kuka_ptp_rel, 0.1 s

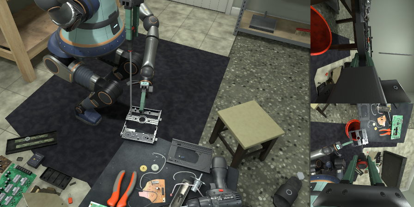R joints 149 44 -119 82 114 -114 -147, 416 -341 412, 7 -22 -97, -9 -97 21, 30. L joints 58 -16 -110 49 81 18 81, 441 -317 14, 31 -94 -16, 3 -15 99, 20. Torso joints 9. Camera 766 -1006 865, -24 64 -73, 92 39 4

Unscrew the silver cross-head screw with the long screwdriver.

R: PTP_REL {A1 0.89, A2 1.09, A3 -1.76, A4 2.76, A5 -3.34, A6 0.92, A7 6.53}
R: GRIP(20.3)
L: GRIP(0.4)
